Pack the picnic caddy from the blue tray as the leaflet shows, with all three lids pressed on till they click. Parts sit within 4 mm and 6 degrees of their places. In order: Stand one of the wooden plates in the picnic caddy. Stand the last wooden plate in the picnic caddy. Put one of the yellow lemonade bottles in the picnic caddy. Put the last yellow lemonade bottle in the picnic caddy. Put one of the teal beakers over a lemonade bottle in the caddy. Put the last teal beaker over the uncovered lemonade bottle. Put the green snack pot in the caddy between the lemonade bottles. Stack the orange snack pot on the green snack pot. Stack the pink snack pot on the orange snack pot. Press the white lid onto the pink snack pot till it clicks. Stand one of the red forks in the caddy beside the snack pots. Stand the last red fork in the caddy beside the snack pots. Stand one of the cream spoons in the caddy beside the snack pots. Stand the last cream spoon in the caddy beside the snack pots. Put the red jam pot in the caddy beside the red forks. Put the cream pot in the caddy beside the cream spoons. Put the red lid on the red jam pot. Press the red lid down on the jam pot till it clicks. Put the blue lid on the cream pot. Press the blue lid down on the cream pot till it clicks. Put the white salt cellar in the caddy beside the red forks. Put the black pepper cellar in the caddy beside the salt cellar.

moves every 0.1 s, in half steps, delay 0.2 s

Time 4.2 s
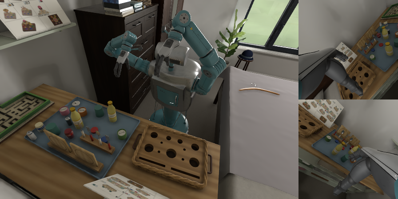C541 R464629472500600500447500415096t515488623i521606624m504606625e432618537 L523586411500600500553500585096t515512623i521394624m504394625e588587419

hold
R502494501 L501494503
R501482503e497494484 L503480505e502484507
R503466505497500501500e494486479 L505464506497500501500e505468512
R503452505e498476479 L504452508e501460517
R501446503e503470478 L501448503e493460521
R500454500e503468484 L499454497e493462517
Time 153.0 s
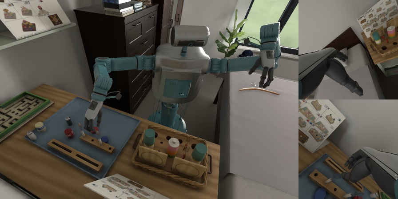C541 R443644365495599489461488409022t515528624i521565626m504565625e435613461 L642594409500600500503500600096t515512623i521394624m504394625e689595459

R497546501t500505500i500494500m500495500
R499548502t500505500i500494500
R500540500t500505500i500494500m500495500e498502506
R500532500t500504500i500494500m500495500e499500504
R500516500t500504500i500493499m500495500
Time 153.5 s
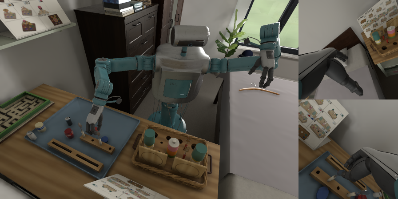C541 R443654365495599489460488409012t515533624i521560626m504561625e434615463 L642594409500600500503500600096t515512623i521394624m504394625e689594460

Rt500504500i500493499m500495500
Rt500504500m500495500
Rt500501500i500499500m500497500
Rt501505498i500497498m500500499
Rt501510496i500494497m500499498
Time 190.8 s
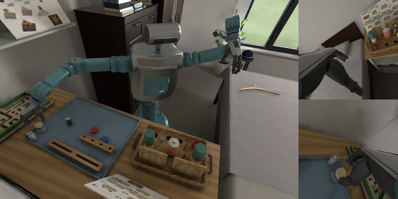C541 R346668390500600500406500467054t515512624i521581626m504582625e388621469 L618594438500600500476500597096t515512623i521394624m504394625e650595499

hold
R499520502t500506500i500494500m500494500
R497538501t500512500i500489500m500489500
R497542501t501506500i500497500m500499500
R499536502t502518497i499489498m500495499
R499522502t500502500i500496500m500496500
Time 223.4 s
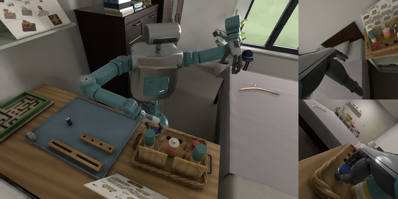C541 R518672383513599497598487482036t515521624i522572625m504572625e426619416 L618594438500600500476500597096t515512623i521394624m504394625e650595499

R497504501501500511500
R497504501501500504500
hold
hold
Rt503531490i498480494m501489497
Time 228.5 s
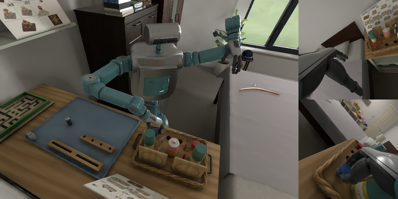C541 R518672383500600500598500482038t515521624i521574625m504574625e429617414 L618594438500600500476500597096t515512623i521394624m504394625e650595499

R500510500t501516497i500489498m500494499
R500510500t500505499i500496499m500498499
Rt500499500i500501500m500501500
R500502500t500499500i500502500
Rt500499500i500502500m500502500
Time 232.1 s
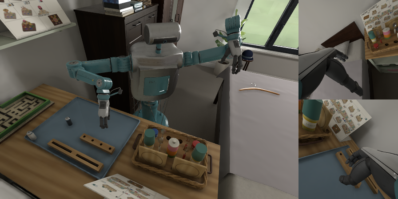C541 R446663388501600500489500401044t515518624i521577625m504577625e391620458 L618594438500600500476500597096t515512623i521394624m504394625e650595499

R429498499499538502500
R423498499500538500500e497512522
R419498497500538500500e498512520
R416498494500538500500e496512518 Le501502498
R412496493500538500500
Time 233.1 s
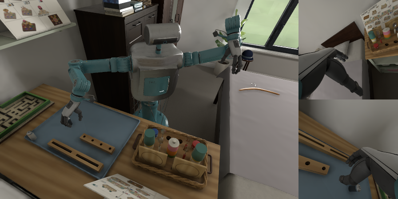C541 R399661385500600501427501432044t515518624i521577625m504577625e388623469 L618594438500600500476500597096t515512623i521394624m504394625e650595498

R390496484499524502500
R390496482499520502500
R390496482499516502500
R391498480499512502500
R393500479497510501500
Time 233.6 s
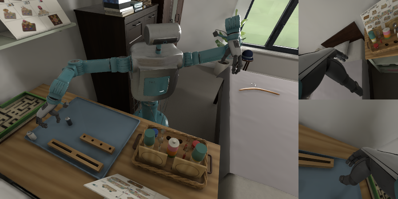C541 R369661380500600501414501449044t515518624i521577625m504577625e389622466 L618594438500600500476500597096t515512623i521394624m504394625e650595498

R398504478497506501500
R406510479499504502500
R430524482
R457534489499502502500e510494469
R481524494e504496487
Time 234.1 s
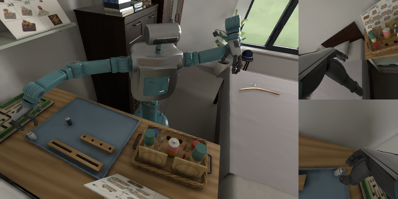C541 R344663375501600500411501454044t515518624i521577625m504577625e392620455 L618594438500600500476500597096t515512623i521394624m504394625e650595498

R494508498e499498496
hold
hold
R500514500
R497528501t500502500i500497500m500497500
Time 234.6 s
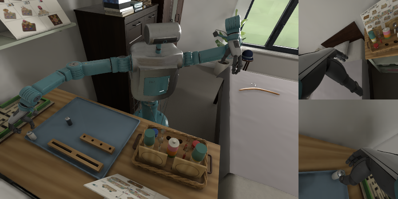C541 R341666375500600500411500455044t515518624i521577625m504577625e393619453 L618594438500600501476499597096t515512623i521394624m504394625e650595499

R497538501t500508500i500491500m500492500
R500540500t500511500i500488500m500488500
R500536500t500510500i500492500m500490500
R500528500t500508498i500494498m500497499
R500514500t502521493i499486495m500494497
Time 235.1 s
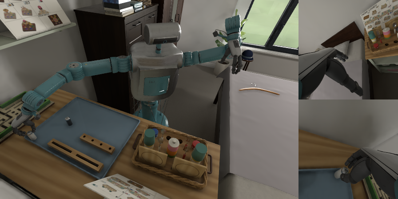C541 R341675375500600500411500455024t515527624i521566626m504566625e393621453 L618594438500600500476500597096t515512623i521394624m504394625e650595499

Rt503534485i499478491m500489495
R500502500t504535484i499478491m501487495
Rt503528489i499482493m501488496
Rt502526490i498483494m501489496
Rt503528488i498482493m500488495
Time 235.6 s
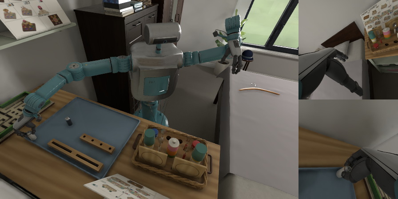C541 R341677375500600500411500455018t516531623i522563624m504566625e393621453 L618594438500600500476500597096t515512623i521394624m504394625e650595499

R500500500t503527489i499483494m500489496
R502486501500498500500t502525490i500484494m501490496
R508468502500496500500t501521493i500487496m501491497
R533456508500486500500t501514496i499491498m501494498
R557454514500476500500t500513496i499492498
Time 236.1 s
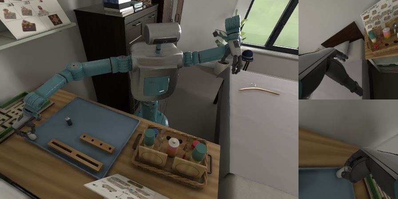C541 R342674375500600500411500453019t516531623i522563624m504566625e392621454 L617594438500600500476500597096t515512623i521394624m504394625e650595499

R571462520500468500500t501514496
R574474519500466500500t501515496i499491497
R549486511501476498500t501518494i499489496m500492497
R518496504t502521493i499488496
Rt501518494i499490496m500493497
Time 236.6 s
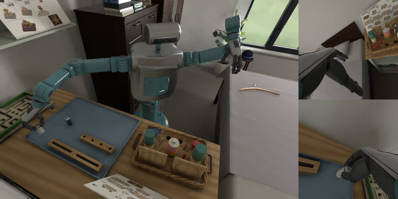C541 R357665379499600500425499433020t515530624i521563625m504566625e388621468 L618594438500600500476500597096t515512623i521394624m504394625e650595499

Rt501514496i500493498m501494498
hold
Ri500492498
R518496504500492500500i499491497
R547490511500476500500
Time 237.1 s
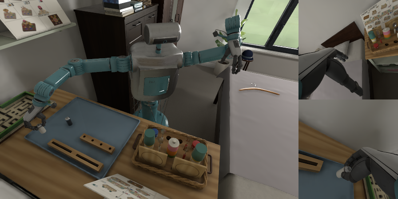C541 R358666379500600500426500433020t515530624i522563625m504566625e388621468 L618594438500600500476500597096t515512623i521394624m504394625e650595499

R568486517500466500500
R572484519500462500500e495512536
R570484516500462500500t501518494i499490496m500493497
R571486514501462498500t502520493i499489496m500492497
R571486514501462498500t502522493i499488496m500491497
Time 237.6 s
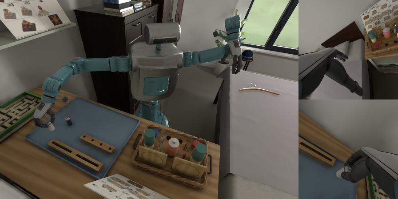C541 R374662383500600500448500414020t515530624i521562624m504566625e387623477 L618594438500600500476499597096t515512623i521394624m504394625e650595499

R570486512500462500500t502523491i499487495
R568484511500460500500t502521493i499488496
R570484512501462498500
R570486512501462498500t502521492i499487495e500506506
R568486511500462500500t501518494i500489497m501492497e500508500
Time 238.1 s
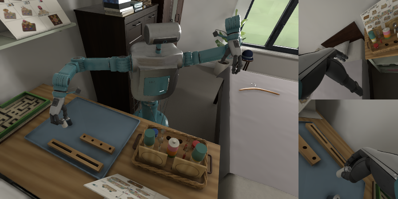C541 R393658387500600500482500402019t515530624i521563624m504566625e387624481 L618594438500600500476500597096t515512623i521394624m504394625e650595499

R568486509500462500500e501504498
R570484510501462498500t501515495i500491497m500493497e500500487
R571486508503462499500t501511497i499494498m500494498
R572484506500462500500
R573486506500462500500t501510497m501495498
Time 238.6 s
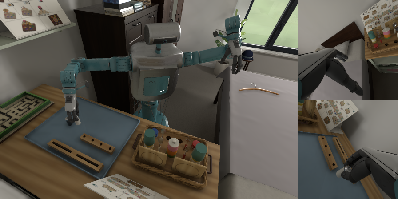C541 R412654389500600500517500402019t515530624i522563625m504566625e387624480 L617594438500600500477500597096t515512623i521394624m504394625e650594499

R575484507501462498500t501511497
R576484505501462498500t501513496m500494498
R577484503500462500500t501514496i499492498
R580484504500462500500t501515495i499492497
R583482503500462500500t501517495i499490497m501492497
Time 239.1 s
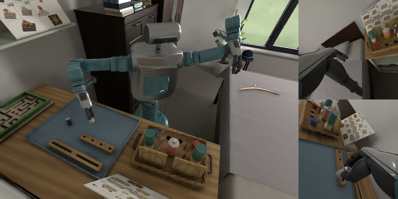C541 R432650391500600500551500414020t516530624i521563625m504566625e387622472 L618594438500600500476500597096t515512623i521394624m504394625e650595499

R587482502501462498500
R590482499501462498500
R595480497500462500500
R600478496500462500500
R604478495500462500500
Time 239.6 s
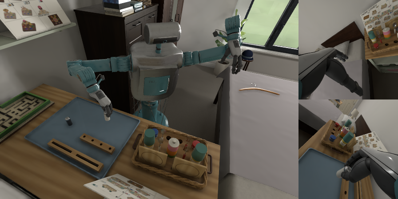C541 R456645392500600500578500437019t516530624i521563625m504566625e391617457 L617594438500600500476500597096t515512623i521394624m504394625e650595499

R607478494500464500500t500516495e544470415
R608476490501468498500e553466418
R607476488501470498500
R607478486500474500500
R608478484498476499500t501515496m500492498
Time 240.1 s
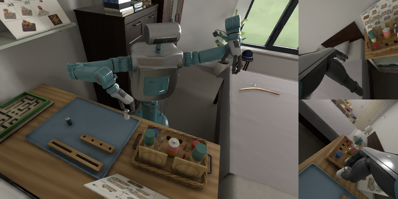C541 R485639390500600500594500466019t515530624i521563625m504566625e405610435 L618594438500600500476500597096t515512623i521394624m504394625e650595499

R607478481499478497500e582474434
R605478479501482498500e585470443
R604476476500484500500t501517495i500491497m501492497
R605478474498486499500
R605480474498488499500t501519494i500490497
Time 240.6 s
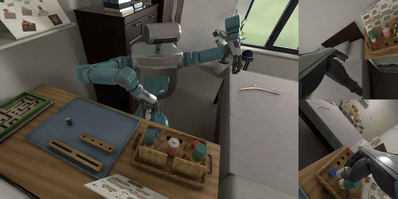C541 R514633385500600501599500484019t515529624i521562625m504565625e428602417 L617594438500600500476500597096t515512623i521394624m504394625e650595499

R605482472498490499500t501518495
R606488471498492499500t501517495i499491497
R605502468498494499500i499492497e612494485
R598524470499496497500t501515495m500493497e604502491
R584552474t501515496i500493498
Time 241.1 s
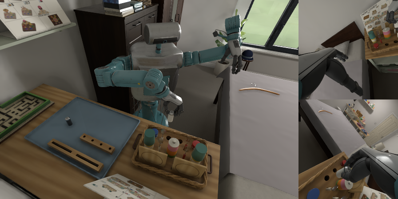C541 R542630378499600500600501494019t515529624i521562625m504565625e458600410 L618594438500600500476500597096t515512623i521394624m504394625e650595499

R560580481498498499500t501514496
R533600487t501515496
R513606493
R501602498e490548491
R498588499t501512497i499494499m501494498e492540493
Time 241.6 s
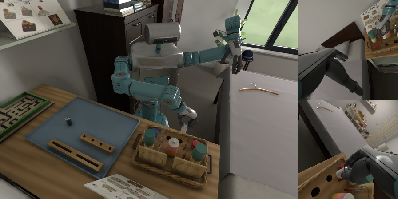C541 R556651373500600500600500495019t515529624i522562625m504565625e471611408 L618594438500600500476500597096t515512623i521394624m504394625e650595499

R500568500t500509498i499496499e495532496
R500544500
Rt500509498m500495498
Rt500509498i500497499
Rt500508498
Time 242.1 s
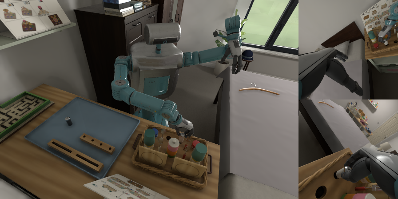C541 R556667373500600500600500495020t515529624i521562625m504565625e470618407 L618594438500600500476500597096t515512623i521394624m504394625e650595499

R500500500
R500506500
R499514502
R501518503
R499518502
R500520500
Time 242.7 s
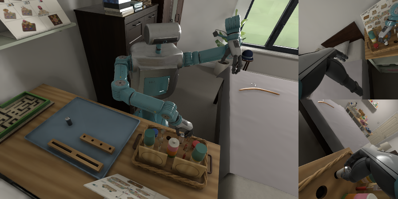C541 R556668374500600500600500495020t515529624i522562625m504565625e470619407 L618594438500600500476500597096t515512623i521394624m504394625e650595499

R500526500t501510498i499496499
R501528498t501510497
R500526500
R500518500
hold
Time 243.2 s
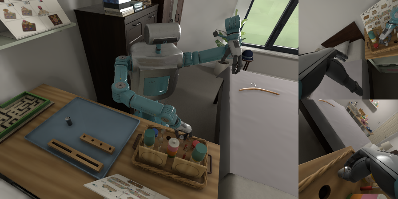C541 R556675374500600500600500495020t516529624i521563625m504565625e470623407 L618594438500600500476500597096t515512623i521394624m504394625e650595499

Rt500513497i500494498m501494498
Rt501516495i500492497m501493497
Rt501519494i499490496m501492497
Rt500510498i499496499m500496499
Rt500499500i500501500m499500500
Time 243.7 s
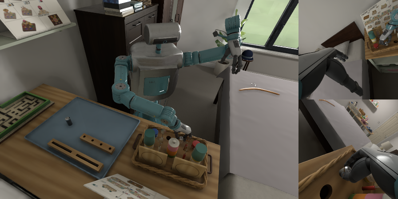C541 R556676374500600500600500495019t516529624i521562624m504565625e470623407 L617594438500600500476500597096t515512623i521394624m504394625e650595499

R500500500t500499500i500502500m500501500
Rt500498500i500502500m500502500
Rt500498500i500502500m500503500
Rt500498500i500503500m500503500
Rt500493500i500509501m500506500
Rt500494500
Rm500504500
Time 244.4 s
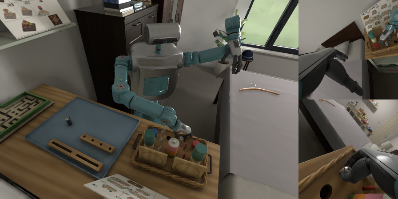C541 R556676374500600500600500495030t515524624i521568625m504570625e470623407 L618594438500600500476500597096t515512623i521394624m504394625e650595499

hold
R500486500i500501500
R500460500
R486444506t500497500i500504500m500503500e482464498
R462444515500502500500
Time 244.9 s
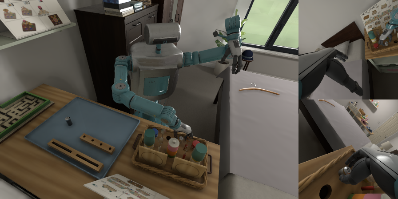C541 R556672374500600500600500495039t515520624i521573626m504574625e470621407 L618594438500600500476500597096t515512623i521394624m504394625e650595499

R436460524502504501500
R413482531502506501500
R401496536500508500500
R397500534500508500500e389490526
R395502534502508501500e395490534
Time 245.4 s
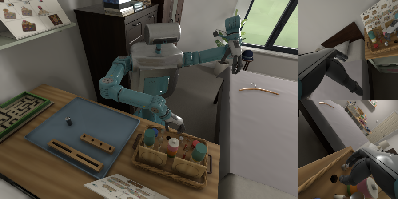C541 R538664380500600499600500491045t515517624i521577626m504577625e448615408 L618594438500600500477500597096t515512623i521394624m504394625e650595499

R395502532502508501500e397498541
R395502532502508501500e401502548
R394502529502510501500
R395502528502510501500
R393504525502510501500
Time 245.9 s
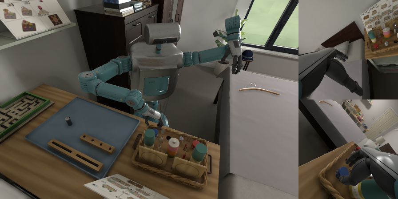C541 R510664388501600499598499482045t515517624i521577626m504577625e420614420 L618594438500600500477500597096t515512623i521394624m504394625e650595499

R394504523502510501500
R394502523501510503500
R394502523499510502500
R395502521500512500500
R393502519502512501500
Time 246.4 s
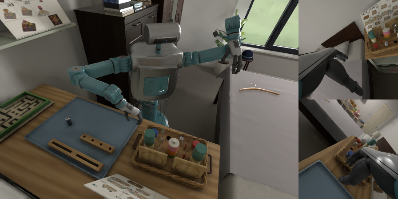C541 R481665395500600499596500473045t515517624i521577626m504577625e399618441 L618594438500600500477500597096t515512623i521394624m504394625e650595499

R391502518502510501500
R392502516501510503500
R393502514499512502500
R393502514500512500500e483512574
R391502514502510501500e488514565
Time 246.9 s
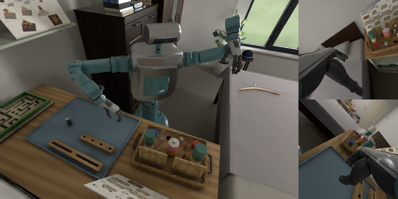C541 R452665399500600499593500463045t515517624i521577626m504577625e389620465 L618594438500600500476500597096t515512623i521394624m504394625e650595499

R391502512502510501500e493514554
R392502510499510502500e496512545
R392504510499510502500
R393504508502510501500
R391502505502508501500
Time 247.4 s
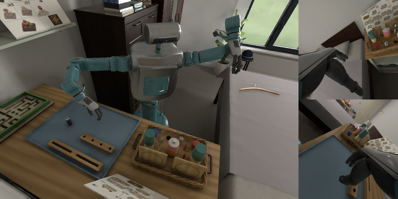C541 R422666402500600499589499454045t515517624i521577626m504577625e387624480 L617594438500600500477500597096t515512623i521394624m504394625e650595499

R391500505499508502500
R394502504499508502500
R398502503501508503500
R411502501501506503500
R430502501
